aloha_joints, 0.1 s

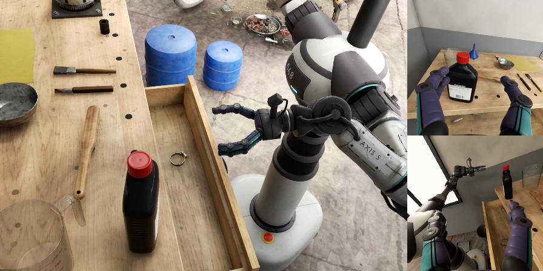R joints 143 48 37 75 25 -82 16, 352 -164 433, -5 99 -13, 97 2 -24, 83, tips 0 -50 96, 8 49 97, -8 49 97. L joints 127 79 84 121 -121 -49 143, 402 258 416, 97 -15 -17, -14 -99 6, 68, tips 0 40 96, 8 -39 97, -8 -39 97. Torso joints 233. Camera 567 632 861, -23 -62 -75, -97 24 9
[2.214, 1.375, 1.471, 2.120, -2.104, -0.855, 2.489, 0.82, 0.000, 0.040, 0.096, 0.008, -0.039, 0.097, -0.008, -0.039, 0.097, 2.494, 0.846, 0.644, 1.303, 0.438, -1.437, 0.283, 1.00, 0.000, -0.050, 0.096, 0.008, 0.049, 0.097, -0.008, 0.049, 0.097, 0.233]

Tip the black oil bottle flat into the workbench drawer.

[2.125, 1.251, 1.409, 2.009, -2.344, -0.861, 2.648, 0.69, 0.000, 0.040, 0.095, 0.008, -0.039, 0.096, -0.008, -0.039, 0.096, 2.494, 0.846, 0.644, 1.303, 0.438, -1.438, 0.283, 1.00, 0.000, -0.050, 0.096, 0.008, 0.049, 0.097, -0.008, 0.049, 0.097, 0.233]
